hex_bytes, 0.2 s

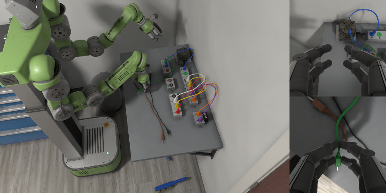R -86 1194 883, 0 100 0, 84 0 -54, 0, tips 19 -5 148, 18 9 148, -18 12 146, -18 -10 146. L 28 1052 1186, 61 79 8, 14 0 -99, 24, tips 18 20 147, 18 -20 147, -18 -20 147, -18 20 147. Base. Camera 1246, -5 82 56, 100 6 0

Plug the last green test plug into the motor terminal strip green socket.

86A82370F7A68B884FFFF800800800800800800800800800800800800800800800800800800CD5800800800800800800800800800800800800800800800
